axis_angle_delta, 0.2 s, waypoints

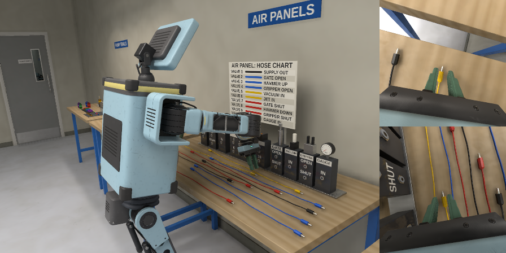R 519 -145 895, 0 -38 -93, -100 -4 1, 23. L 494 579 894, -1 38 -93, 100 3 0, 23. Base. Camera -471 -1133 1471, 51 82 -24, 84 -54 -5

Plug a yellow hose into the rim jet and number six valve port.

right position: 0.0 0.8 -1.7; rotation: 0.03 -0.88 0.48 0.6
left position: 0.0 -1.0 -1.8; rotation: -0.40 -0.13 -0.91 0.1
base: 0.0 0.0 0.0
